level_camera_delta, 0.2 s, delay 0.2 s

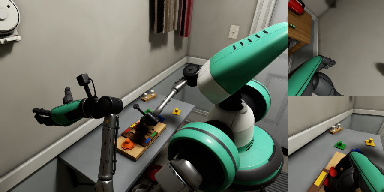R -33 718 907, -51 82 25, 43 -1 90, 5, tips 16 32 124, 16 60 125, 7 45 63, -10 43 56, -22 42 51. L -302 315 523, -66 4 75, 70 -35 63, 96, tips 15 12 123, 21 -106 124, 4 -106 125, -13 -107 122, -28 -104 102. Base. Camera 771, -1 50 87, 100 1 0

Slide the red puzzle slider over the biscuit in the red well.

R473500460500500500495t501511497i501489497m500500501r500499500l501500500 L500500500 B500500500
